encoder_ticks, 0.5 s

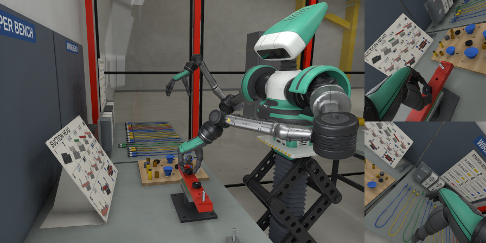R joints 13 58 40 114 67 -108 2, 377 -480 305, 0 0 -100, 100 0 0, 96, tips 15 -12 123, 21 106 124, 4 106 125, -13 107 122, -28 104 102. L joints 67 60 -74 121 55 -58 35, 464 125 100, 1 -1 -100, -87 50 -1, 12, tips 17 -29 123, 15 -67 125, 6 -44 70, -10 -41 62, -22 -40 56. Torso joints 310. Base. Camera 687 1006 463, -21 -96 -20, -98 22 1
2200,2710,2502,3344,2807,820,2068,96,15,-12,123,21,106,124,4,106,125,-13,107,122,-28,104,102,2807,2726,1210,3420,2672,1389,2447,12,17,-29,123,15,-67,125,6,-44,70,-10,-41,62,-22,-40,56,310,0,0,2048

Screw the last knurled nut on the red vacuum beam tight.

2200,2711,2501,3344,2807,820,2068,96,15,-12,123,21,106,124,4,106,125,-13,107,122,-28,104,102,2807,2726,1210,3419,2672,1389,2446,0,10,-42,120,21,-54,122,6,-44,70,-10,-41,63,-21,-40,56,310,0,0,2048
